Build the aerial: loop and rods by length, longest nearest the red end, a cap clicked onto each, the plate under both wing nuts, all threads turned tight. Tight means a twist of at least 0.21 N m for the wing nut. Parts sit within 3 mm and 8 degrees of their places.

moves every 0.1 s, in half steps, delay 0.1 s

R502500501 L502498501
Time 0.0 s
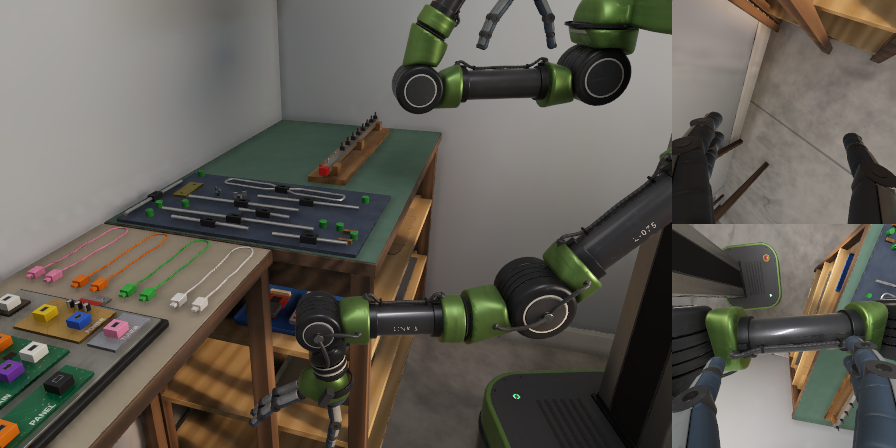C526 R594534533500600500400500497126t500425646i512574647m488574647e543557532 L479686418452588499588548503126t500575645i512426647m488426647e576619420

R502496501 L502494501
R502488501e500494500 L502488501e496486499
R502476499e501482498 L502476501e496474499
R504466499e501470498 L502464501e496460499
R504456499e500460500 L502454499e496452499
R504444501e500450500 L502444499e496448499
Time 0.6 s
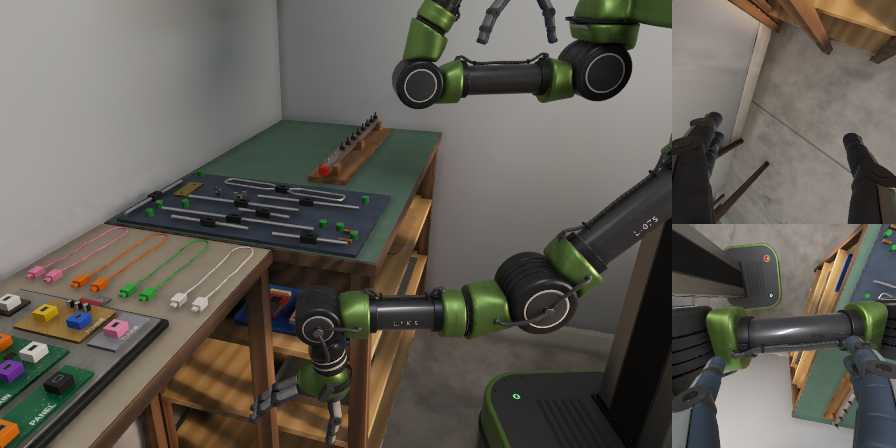C526 R594530533500600500400500497126t500425646i512574647m488574647e543553532 L479683418452588499588548503126t500575645i512426647m488426647e576616420

R502438501e500442500 L502436501e498448499
R502442501e500446500 L502440501e498448499
R502448501e500452500 L500446500e496448501
R502454501e500458500 L500452500e496448499
R502452499e500458500 L500452500e496448499
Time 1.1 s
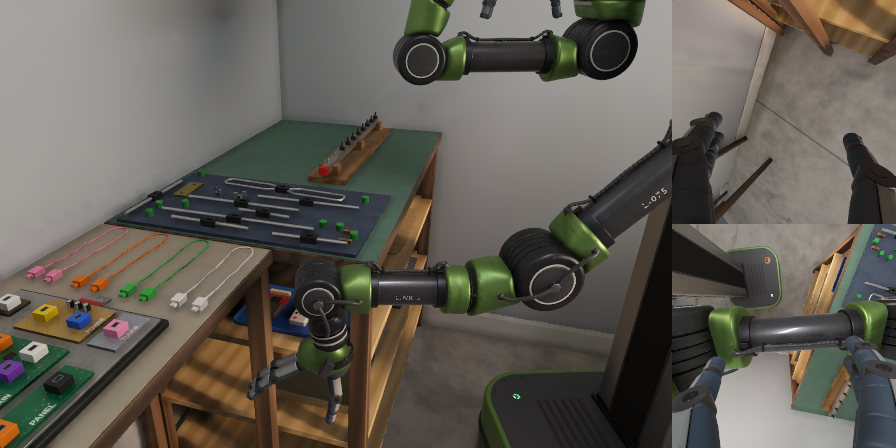C526 R594518533500600500400500497126t500425646i512574647m488574647e543541532 L479670418452588499588548503126t500575645i512426647m488426647e577605420

R502454499e501458498 L502452501e496448499
R504450499e500456500 L502450501e498448499
R504452501e500458500 L502450501e498448499
R502450501e500454500 L502448501e496448499
R502452501e500458500 L502450499e496448499
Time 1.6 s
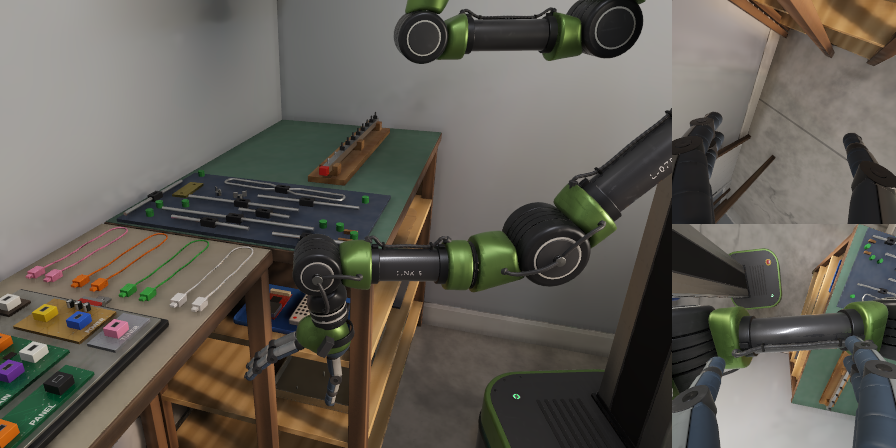C526 R594507533500600500400500497126t500425646i512574647m488574647e543530532 L479659418452588499588548503126t500575645i512426647m488426647e577594420

R502450501e500456500 L502450499e496448499
R502450499e500454500 L502450499e496448499
R502452499e500458500 L502452501e496448501
R504454499e500458500 L502452501e496448501
R504452501e500458500 L502450501e496448501
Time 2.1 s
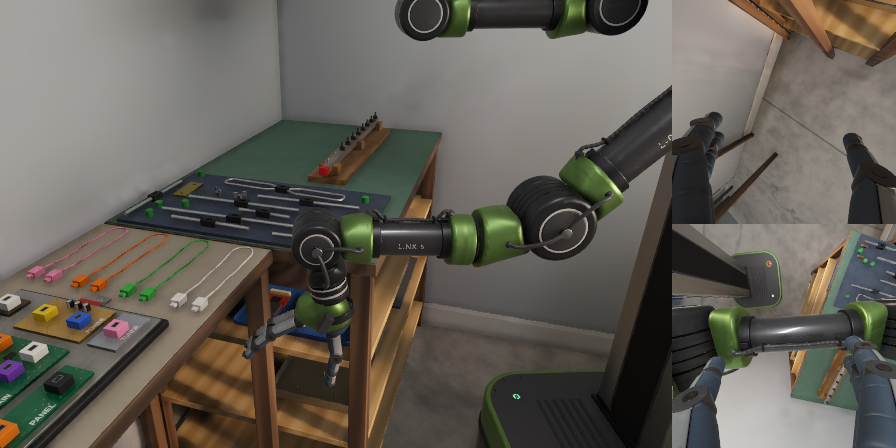C526 R594496533500600500400500497126t500425646i512574647m488574647e543519532 L479648417452588499588548503126t500575645i512426647m488426647e577583420

R504450501e500456500 L502448501e496448499
R502452501e500458500 L502450501e496448499
R502452501e500458500 L502452501e496448499
R502454501e500458500 L502452501e496448499
R502458499e500462500 L502456501e496448499
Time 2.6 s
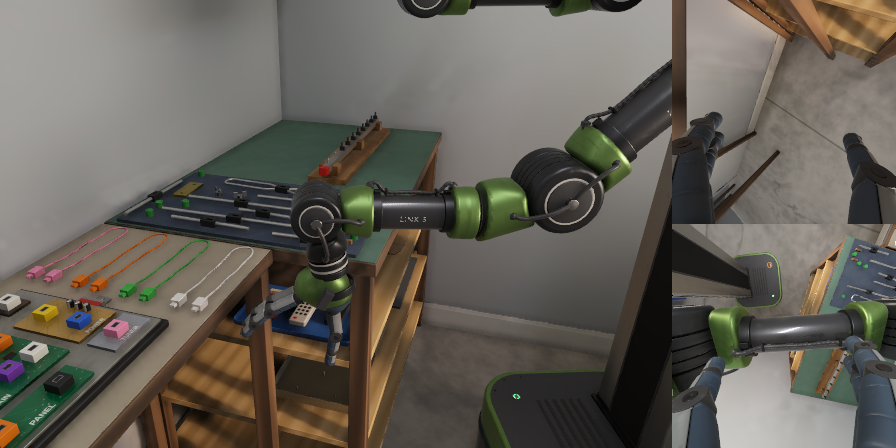C526 R594485533500600500400500497126t500425646i512574647m488574647e543508532 L479637418452588499588548503126t500575645i512426647m488426647e577572420

R504468499e501472498 L502466501e494450500
R504480499 L502478499e494464500
R502490501
hold
L502498501
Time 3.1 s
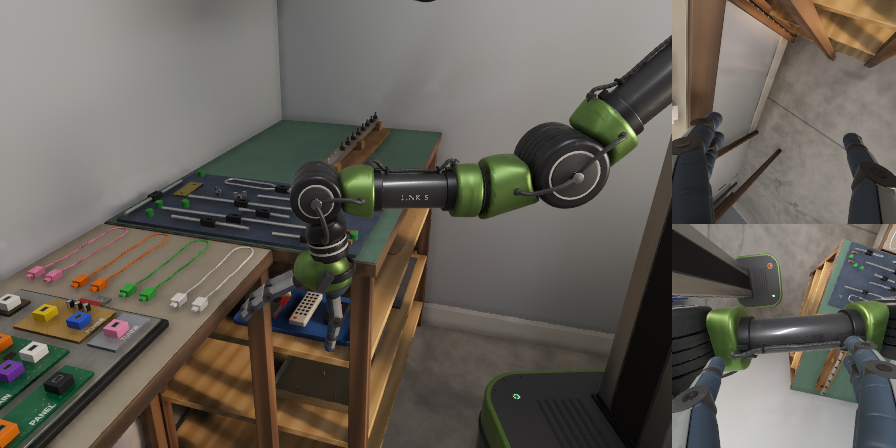C526 R594479533500600500400500497126t500425646i512574647m488574647e543502532 L479631418452588499588548503126t500575645i512426647m488426647e576564420

hold
hold
R498508499500500492500t500503500i500497500m500497500 L502494501
R492518500501500482500t500511500i500489500m500489500 L502490501
R482534499500500467500t500512500i500489500m500489500 L502486501
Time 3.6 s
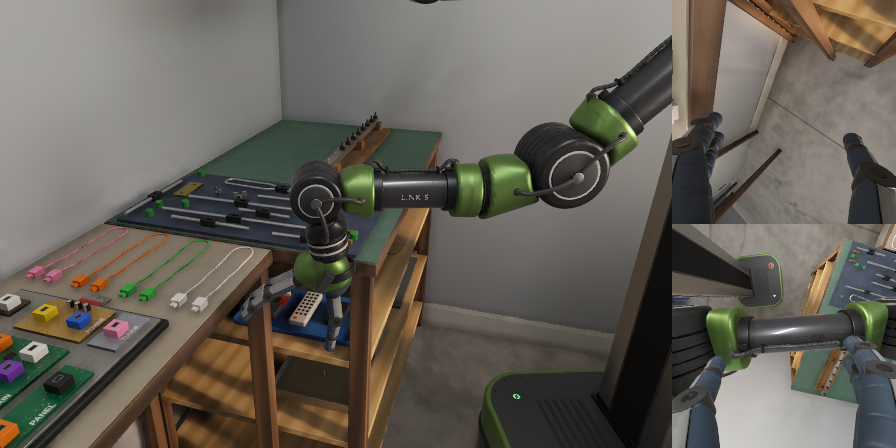C526 R594480533503600500400503497126t500427646i512571647m488571647e543503532 L479631418452588499588548503126t500575645i512426647m488426647e576564420

R476546498499498456500t500511499i500489499m500489499 L502484501
R474562497500498444500t500511499i500490499m500490499 L502480501
R474574497500498436500t500511500i500489500m500489500 L502476499
R478580498502498428500t500512500i500488500m500488500 L504472499502496501500
R484582498501498426500t500512500i500487500m500487500 L502468499504492501500t500496500i500504500m500504500
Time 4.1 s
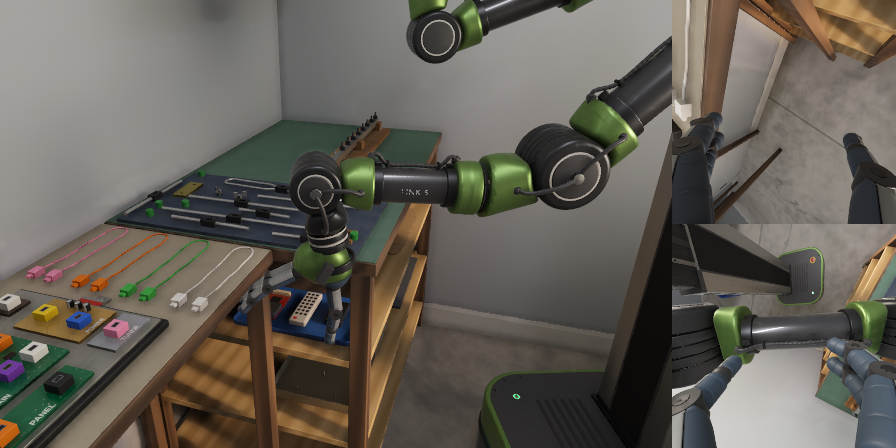C526 R588492533542591501409542496089t500446645i512553647m488553647e550531532 L479627418452588499588548503126t500575645i512426647m488426647e577564420

R490582497501500426500t500512500i500488500m500488500 L502466501508488502500t500488500i500512500m500512500
R495582497500500428500t500512500i500488500m500488500 L502466501508484502500t500488500i500512500m500512500
R499580498502498428500t500512500i500488500m500488500 L504466501509482504500t500489500i500511500m500511500
R503578497502498428500t500512500i500488500m500488500 L504466501511482505500t500489500i500511500m500511500
R507576498503498426500t500512500i500488500m500488500 L504466499511482507500t500489500i500511500m500511500
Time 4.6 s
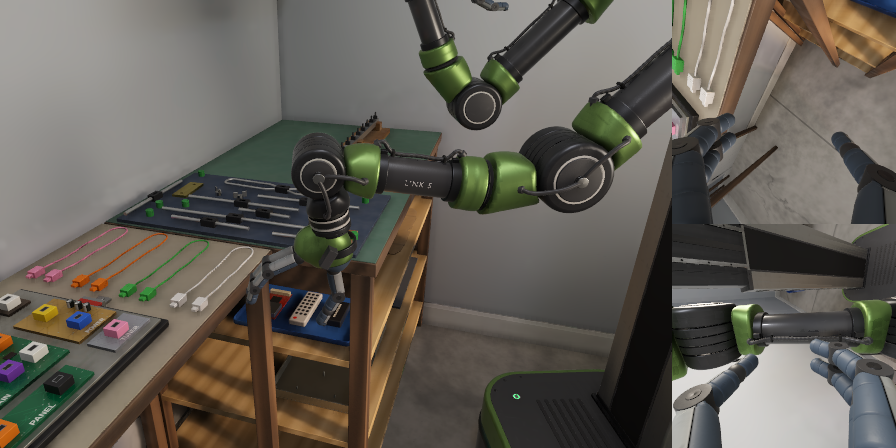C526 R587510532585552503448586497052t500465646i512534647m488534647e575565531 L479620418451587498586549515103t500561646i512441647m488441647e578565420

R509574496503498426500t500503500i500498500m500498500 L502468499511482507500t500489500i500511500m500511500
R511570499503498426500t500511497i500492498m500492498 L502470499511480507500t500489500i500511500m500511500
R513570499502498428500t500502500i500498500m500498500 L502470501511480507500t500489500i500511500m500511500
R513568499502500428500t500509498i500492499m500492499 L502472501511480507500t500489500i500511500m500511500
R513568497502500428500t500499501i500499501m500499501 L502472501511482505500t500489500i500512500m500512500
